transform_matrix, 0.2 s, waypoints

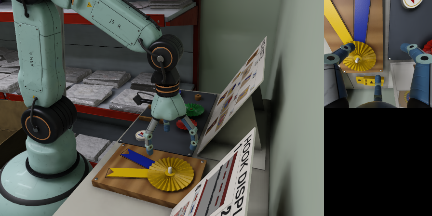R 320 -79 71, 1 -1 -100, 81 59 0, 115, tips 0 -66 147, 56 32 146, -58 33 147. Camera 319 -653 498, -2 87 -49, 100 0 -5
matrix: -0.591 0.807 0.005 0.320 0.807 0.591 -0.012 -0.079 -0.012 -0.003 -1.000 0.071; gripper: 0.115; thumb: 0.000 -0.066 0.147; index: 0.056 0.032 0.146; middle: -0.058 0.033 0.147

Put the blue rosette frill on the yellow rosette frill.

matrix: -0.593 0.805 0.004 0.321 0.805 0.593 -0.004 -0.027 -0.006 0.001 -1.000 0.071; gripper: 0.110; thumb: 0.000 -0.068 0.147; index: 0.054 0.031 0.147; middle: -0.057 0.033 0.147
